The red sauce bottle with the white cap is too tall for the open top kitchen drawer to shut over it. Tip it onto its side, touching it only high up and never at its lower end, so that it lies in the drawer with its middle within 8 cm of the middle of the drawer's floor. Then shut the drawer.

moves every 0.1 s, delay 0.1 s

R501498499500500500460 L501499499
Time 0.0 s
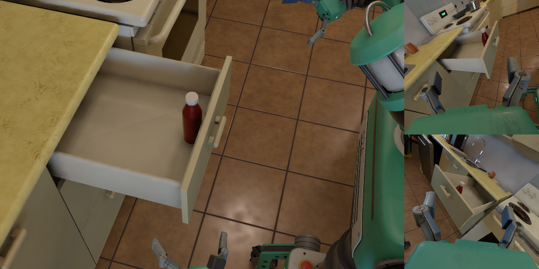C555 R561715494411511455454469583116e594629495 L493723344479522595597516518116e525653234

R497499498500501499460
R492500495500502496460
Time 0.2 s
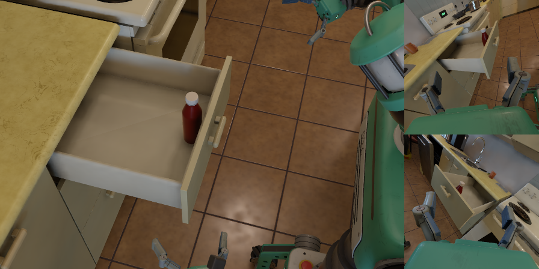C555 R561715494411511455454469583116e594629495 L493723344479523595597516518116e525653234

R484502492500503492500
R476505489499505489460
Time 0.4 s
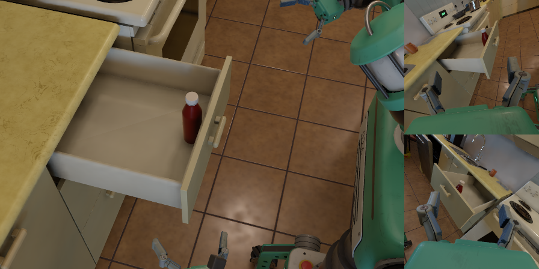C555 R558716493411515457454471584097e592628494 L493723344479523595597516518116e525653234

R470506486499506487480
R468506485500507485500e466487461
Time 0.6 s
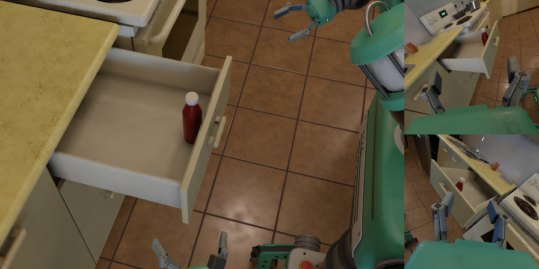C555 R552717490411522460455476586065e588626489 L493723344479523595597516518116e525653234

R467505485500507484500
R467506484500508484500
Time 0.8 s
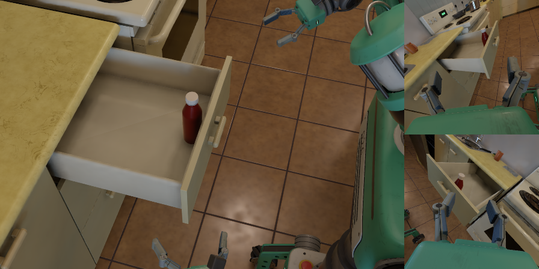C555 R545719487412533465457482589064e581623481 L493723344479523595597516518116e525653234

R468506483500509484500
R470506482500509485500
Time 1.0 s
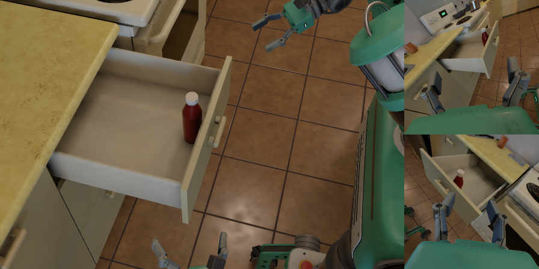C555 R537721483415543470461487591064e574620471 L492723344479523595597516518116e525653234

R471506480500508485500e475497441
R471507480500508485500
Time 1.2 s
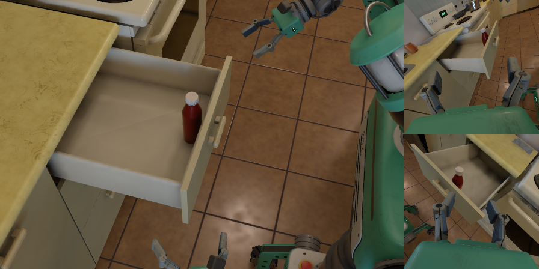C555 R530722479419553475466491594064e569618459 L493723344479523595597516518116e525653234

R471506479501509485500
R473506479501509485500
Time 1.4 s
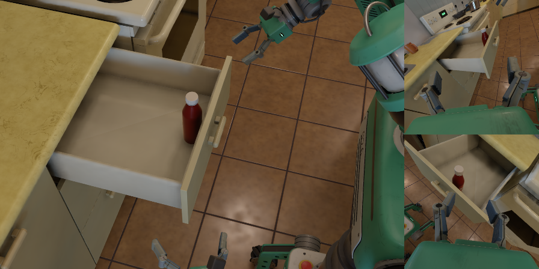C555 R524724475424562480471495595064e564618445 L492723343479523595597516518116e525653234

R474506478500509486500e503498457
R475506477500510486500e513493475
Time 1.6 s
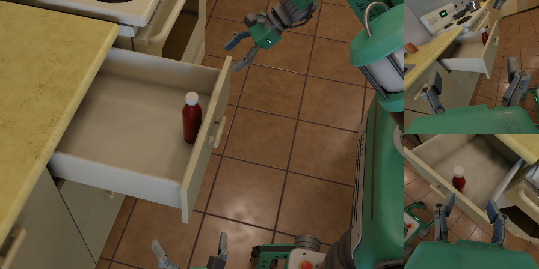C555 R517726470431571485477497597064e562619432 L492723343479522595597516518116e525653234

R476506477500510485500e515491487
R477506477501509485500e513492499
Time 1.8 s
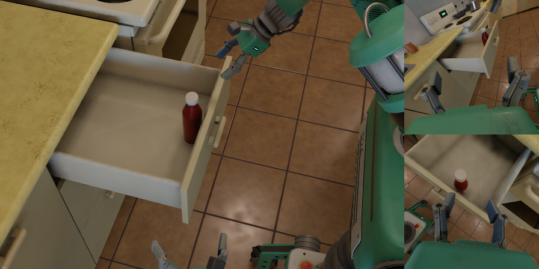C555 R511728464438578490484500599064e565617426 L492723343479522595597516518116e525653234

R477506478501509486500e509494510
R478505480501509488500e500500505
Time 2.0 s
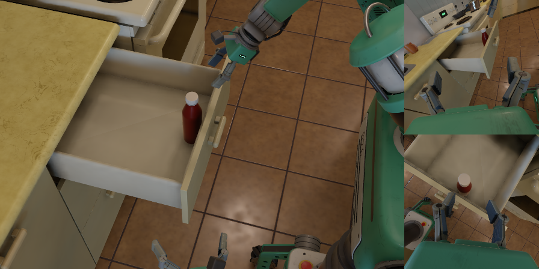C555 R506730459447585495491500600064e568615425 L492723343479522595597516518116e525653234

R482503484500507491500e491507486
R488502489500505493500e487511476
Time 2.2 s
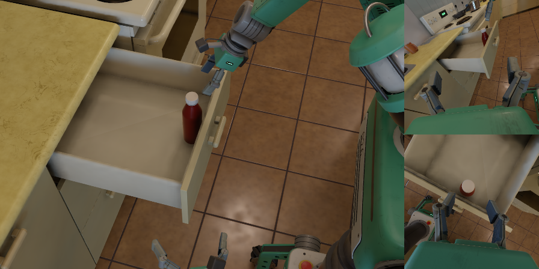C555 R501731455454589499497500600064e569615426 L493723343479522595597516518116e525653234

R494501493500504495500e490509481
Re495505492
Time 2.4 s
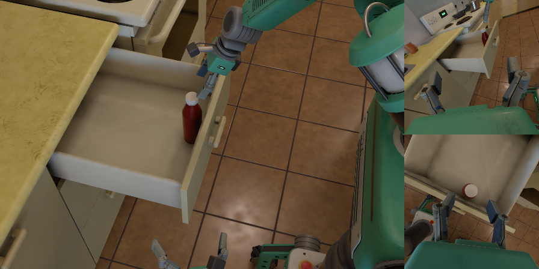C555 R499731452459591500500500600064e566617421 L492723343479522595597516518116e525653234

hold
hold
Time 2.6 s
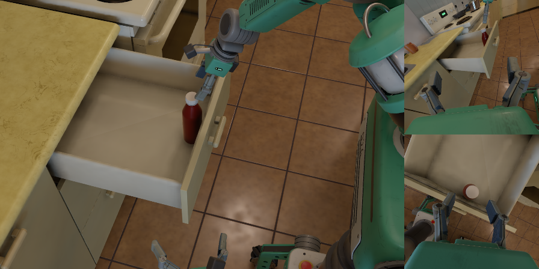C555 R498731452460592501501500600064e565618419 L492723343479522595597516518116e525653234

hold
hold
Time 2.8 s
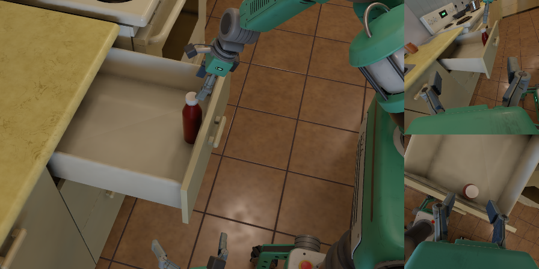C555 R498731452460591501501500600064e565617419 L492723343479522595597516518116e525653234

hold
R503498501
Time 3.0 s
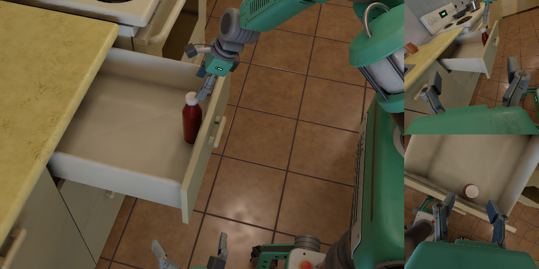C555 R498731452460591501501500600064e566617419 L492723343479522595597516518116e525653234

hold
hold
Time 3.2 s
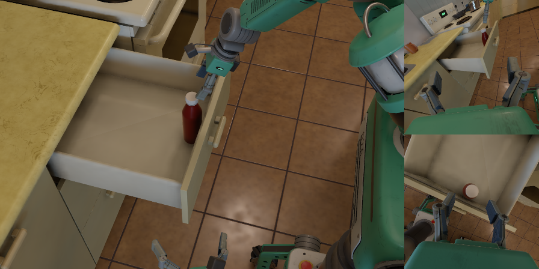C555 R499731452460591500501500600064e566617419 L492723343479522595597516518116e525653234

R501499501
hold
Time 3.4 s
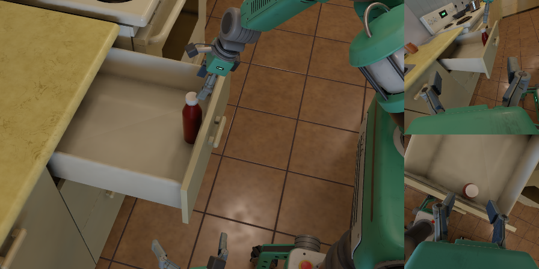C555 R499731452460591501501500600064e566617419 L492723343479522595597516518116e525653234

R501501501
R498506501e494502513
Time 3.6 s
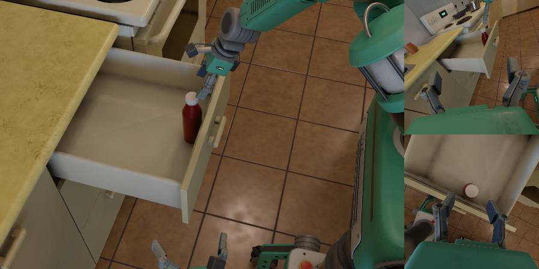C555 R499731452460591501501500600064e566617419 L492723343479522595597516518116e525653234

R494514501e490504526
R490523502e482510532
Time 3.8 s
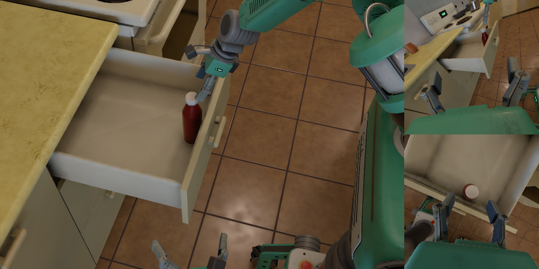C555 R498733452459591501501500600064e565617422 L493723343479522595597516518116e525653234

R488528502e478514533
R490524501e481514529
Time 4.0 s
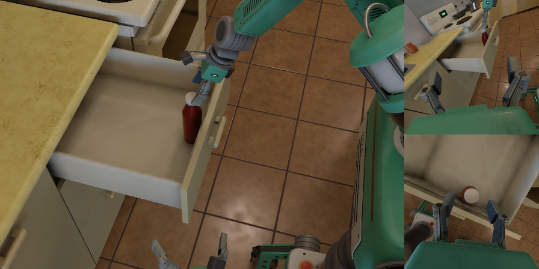C555 R495739452460592500501500600064e562619429 L493723343479522595597516518116e525653234

R494516501500500501500e488511522
R498507500
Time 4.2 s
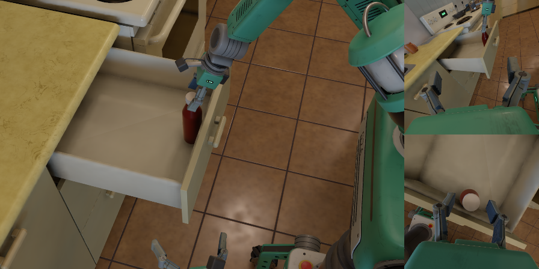C555 R493745453460592500501500600064e558622436 L492723343479522595597516518116e525653234

R501501500
hold
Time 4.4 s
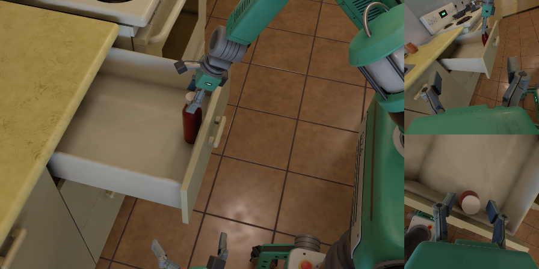C555 R492746453459591500501500600064e557623440 L492723343479522595597516518116e525653234

hold
R502499501500500500464
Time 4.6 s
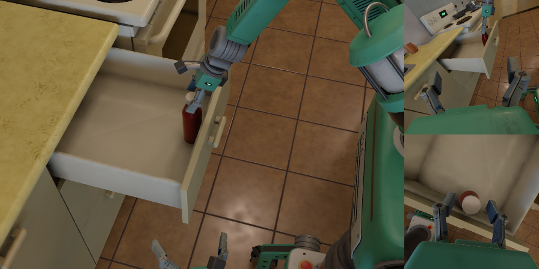C555 R492746452459591501501500600064e557623440 L492723343479522595597516518116e525653234

hold
hold
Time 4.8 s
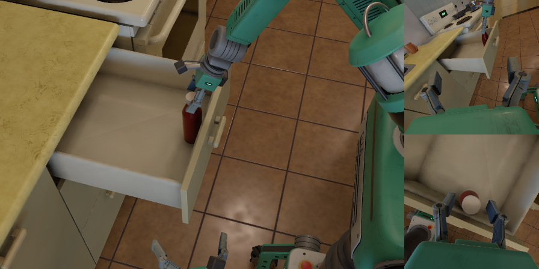C555 R492746453459591501501500600064e557623440 L492723343479522595597516518116e525653234

hold
hold
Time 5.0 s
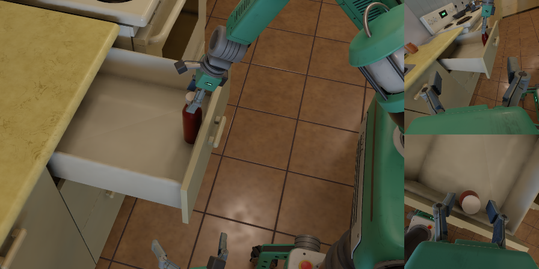C555 R492746453459591501501500600058e557623440 L492723343479522595597516518116e525653234

hold
hold
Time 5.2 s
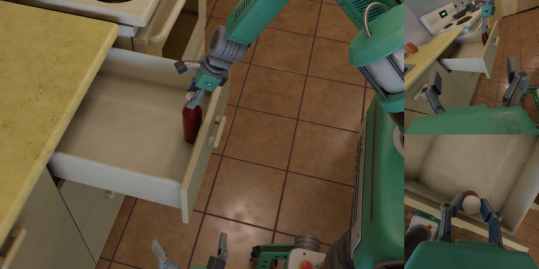C555 R492746453459591501501500600033e557623439 L492723343479522595597516518116e525653234

hold
R501499500500500500491
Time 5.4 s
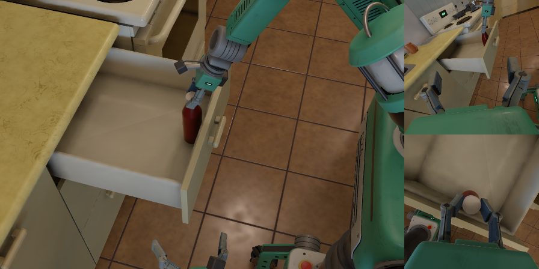C555 R492746453459591501501500600033e557623439 L492723343479522595597516518116e525653234

hold
hold
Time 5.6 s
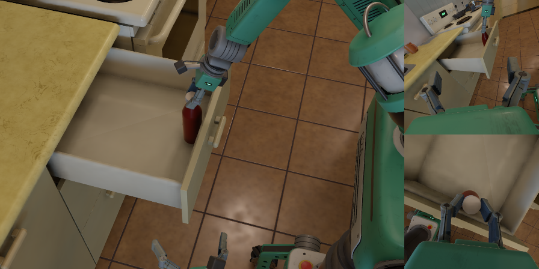C555 R492746452459591501501500600033e556623439 L492723343479522595597516518116e525653234

R502499501
hold
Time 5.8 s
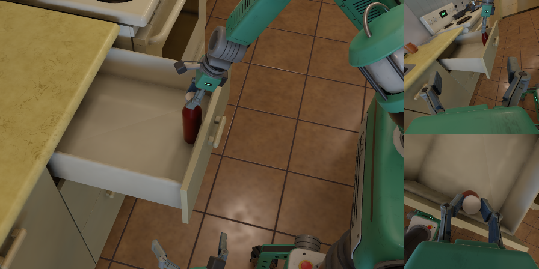C555 R492746452460591501501499600033e556623438 L492723343479522595597516518116e525653234

hold
hold
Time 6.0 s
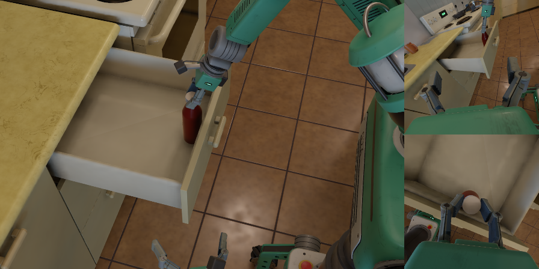C555 R492746453459591501501500600033e556623439 L492723343479522595597516518116e525653234

R495498500
R486498500500500501500
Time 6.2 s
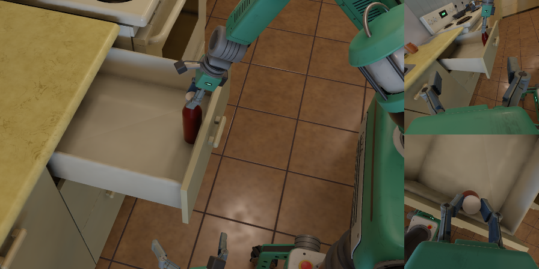C555 R492746453460591501501500600033e556623439 L492723343479522595597516518116e525653234

R474498500500499502500
R465499501500500503500e483517487
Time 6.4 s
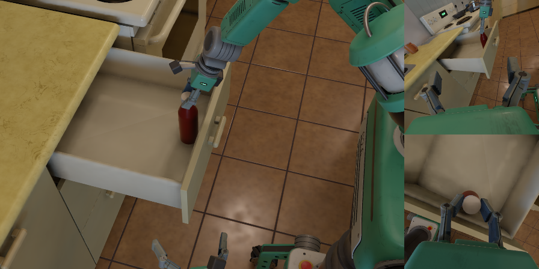C555 R488746452459591500501500600033e554625434 L493723343479522595597516518116e525653234

R458502502500500505500e480520499
R455507502501500506500e478524504
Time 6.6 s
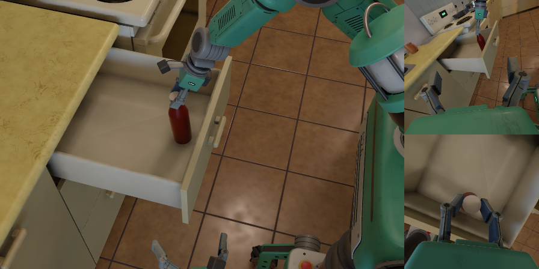C555 R479745452458591500501500600034e551629430 L493723343479522595597516518116e525653234

R453512502501500506500e476529504
R454516501502500506500e476532506
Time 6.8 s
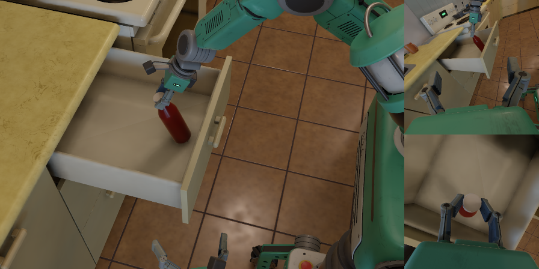C555 R469747453454589501501499600034e546633429 L493723343479522595597516518116e525653234

R456519501503500506500e476535507
R457520502504500506500e476539500
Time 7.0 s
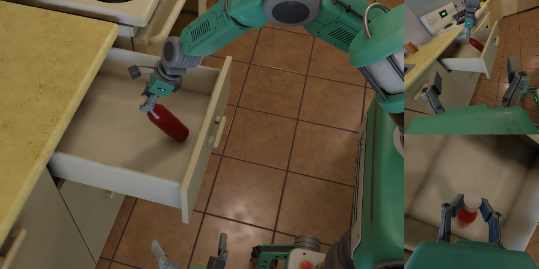C555 R459751452451587502500498600034e541640430 L492723343479522595597516518116e525653234

R458521502505500506500e477542495
R459523502506500506500e479545496
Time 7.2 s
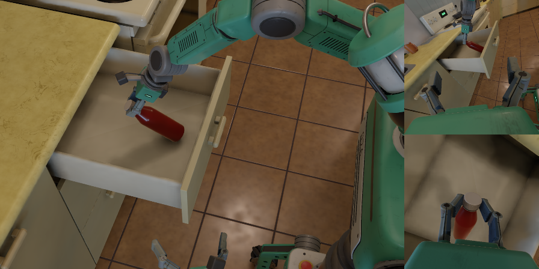C555 R449756453449586504500495600034e536648429 L492723343479523595597516518116e525653234

R461526503506500506500e481550495
R464529503506500505500e483555494
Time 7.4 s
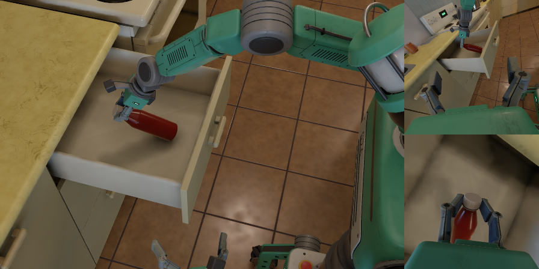C555 R440762453446584508500491600034e532658427 L492723343479522595597516518116e525653234

R469532502506500504500
R475533502505500503500
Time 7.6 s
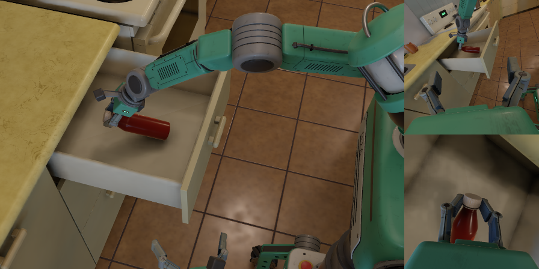C555 R432769453444582511500487599033e528669426 L492723343479522595597516518116e525653234

R484529501
R491522501
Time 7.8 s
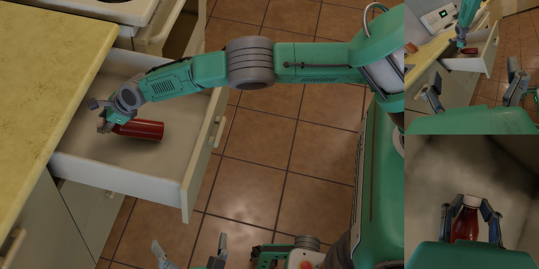C555 R427777453444581514500483599033e526682424 L492723343479522595597516518116e525653234

R496515501501501502500
R499510501
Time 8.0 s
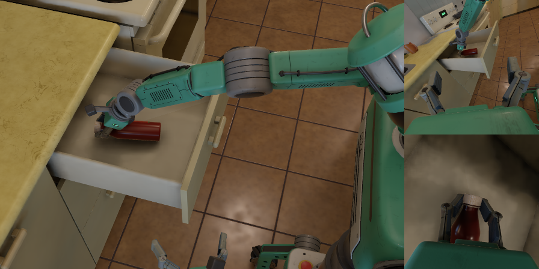C555 R425781453443581514500483599033e525689424 L492723343479523595597516518116e525653234

R501504501
hold
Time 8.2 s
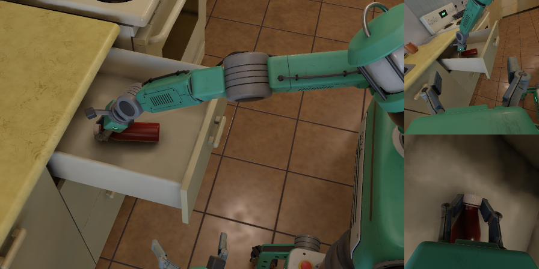C555 R425783453443581515500482598033e525693424 L492723343479522595597516518116e525653234

hold
hold
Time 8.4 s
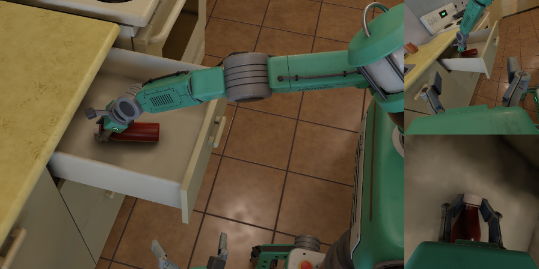C555 R425783453443581515501482598033e525693424 L492723343479522595597516518116e525653234

hold
hold
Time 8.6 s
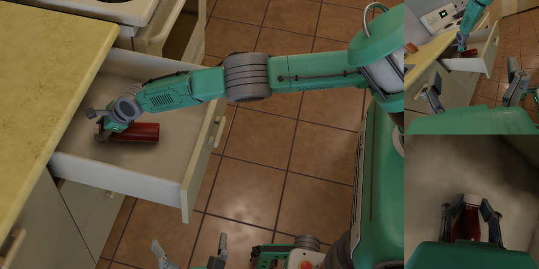C555 R425783453443581515501482598033e525693424 L492723343479522595597516518116e525653234

R503498501
hold
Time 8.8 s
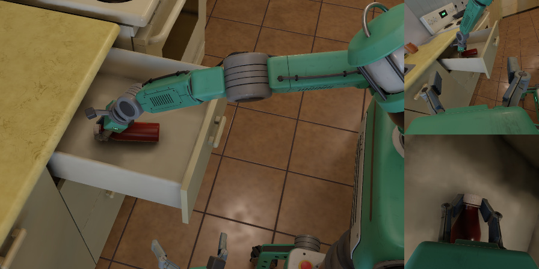C555 R425784453443581515501482598033e525693424 L492723343479522595597516518116e525653234

R502497501
hold
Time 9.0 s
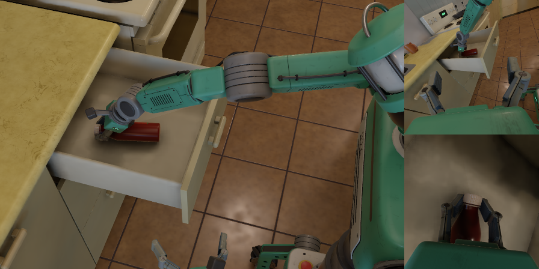C555 R425784453443581515501482598033e525693424 L492723343479522595597516518116e525653234

hold
R502498501500500500513
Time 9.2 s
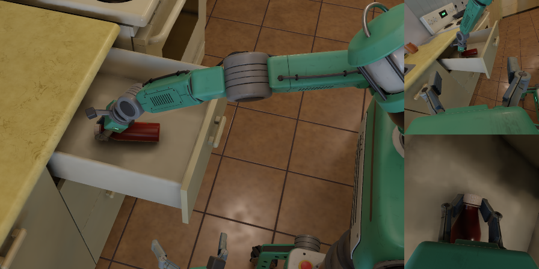C555 R425783453443580515501482598033e525693424 L492723343479522595597516518116e525653234

hold
hold
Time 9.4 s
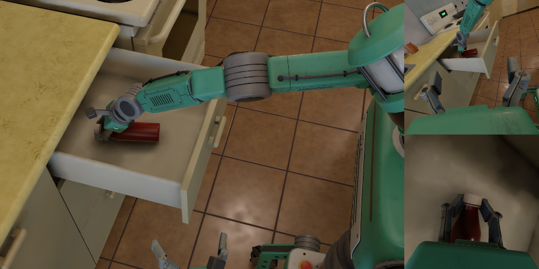C555 R425784453443581515501482598033e525693424 L492723343479522595597516518116e525653234

hold
hold
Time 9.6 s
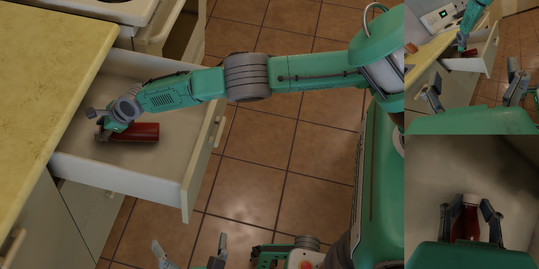C555 R425783453443581515501482598046e525693424 L492723343479522595597516518116e525653234

hold
R503497501
